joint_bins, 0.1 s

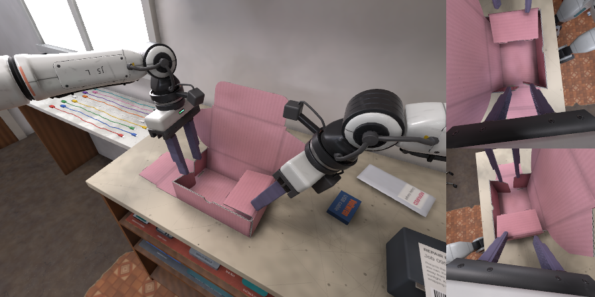R joints 100 32 -100 108 -88 59 23, 460 -12 90, 17 38 -91, 81 -58 -9, 70. L joints 98 40 -99 83 -75 82 -63, 525 197 82, -2 -17 -99, -97 25 -2, 50. Torso joints 292. Base. Camera 149 19 471, 74 18 -64, 23 -97 0

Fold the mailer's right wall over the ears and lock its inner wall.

128 127 129 128 128 128 129 139 128 128 128 128 128 128 129 104 128 128 128 128
